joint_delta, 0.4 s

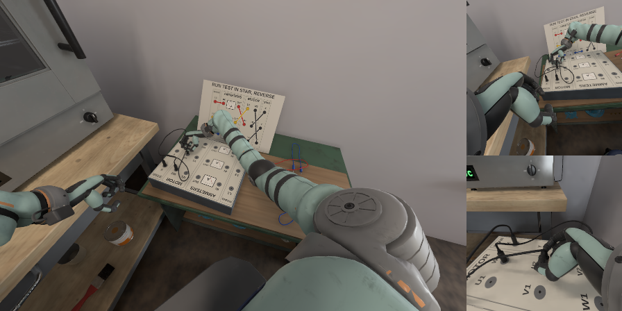R joints 50 22 6 54 99 -98 16, 605 -181 109, -34 63 -70, 90 44 -4, 0, tips 16 31 88, 17 44 89, 5 36 57. L joints 46 42 -29 126 85 -91 79, 429 49 225, -20 -43 -88, -91 42 0, 11, tips 14 -22 90, 14 -57 92, 6 -36 62. Torso joints 217. Base. Head -36 41. Camera 139 -46 613, 50 -44 -74, -57 -81 9

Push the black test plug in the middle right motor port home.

R504499503473497505480501t499506499i501493498m500501496 L505497498494501499500499t500500500i500500500m500500500 T499 B500500500 E500500
